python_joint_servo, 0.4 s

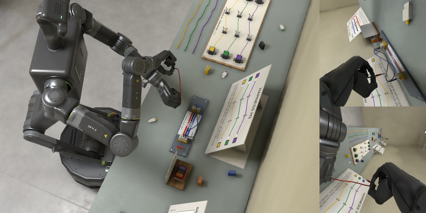R joints 79 30 -49 118 54 -83 -23, 497 -54 373, 75 -14 -65, 18 98 0, 0, tips 18 38 107, 19 52 109, 6 45 62, -10 44 56, -22 42 51. L joints 34 11 -50 105 12 -49 -51, 530 -67 130, 90 0 -44, 0 100 0, 0, tips 18 -39 107, 20 -51 109, 6 -44 72, -10 -40 64, -21 -39 57. Torso joints 304. Base. Camera 525 -959 1724, -5 47 -88, 100 5 -4
right.servo_j([1.383, 0.523, -0.852, 2.067, 0.943, -1.445, -0.397])
right.gripper.move(0.000)
right.move_thumb(0.018, 0.038, 0.107)
right.move_index(0.019, 0.052, 0.109)
right.move_middle(0.006, 0.045, 0.062)
right.move_ring(-0.010, 0.044, 0.056)
right.move_little(-0.022, 0.042, 0.051)
left.servo_j([0.597, 0.197, -0.865, 1.825, 0.202, -0.850, -0.897])
left.gripper.move(0.000)
left.move_thumb(0.018, -0.039, 0.107)
left.move_index(0.020, -0.051, 0.109)
left.move_middle(0.006, -0.044, 0.072)
left.move_ring(-0.010, -0.040, 0.064)
left.move_little(-0.021, -0.039, 0.057)
torso.move(0.304)
base.move(0.000, 0.000, 0.000)

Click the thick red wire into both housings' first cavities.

right.servo_j([1.373, 0.532, -0.852, 2.067, 0.941, -1.435, -0.405])
right.move_thumb(0.019, 0.048, 0.102)
right.move_index(0.021, 0.042, 0.103)
left.servo_j([0.598, 0.198, -0.865, 1.823, 0.204, -0.849, -0.898])
left.move_thumb(0.021, -0.058, 0.094)
left.move_index(0.024, -0.032, 0.093)
left.move_middle(0.006, -0.044, 0.067)
left.move_ring(-0.010, -0.040, 0.059)
left.move_little(-0.020, -0.039, 0.054)
